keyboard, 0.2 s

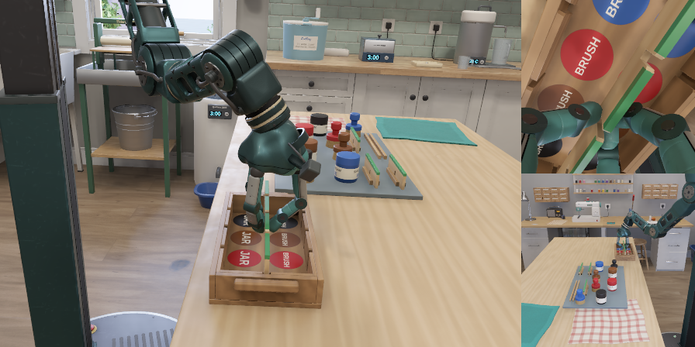R 17 318 629, -9 100 0, -100 -9 1, 2, tips 0 -15 150, 6 3 151, -6 3 151. Base. Camera 1251, 2 35 93, 100 -4 0

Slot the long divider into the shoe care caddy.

> f1 z4
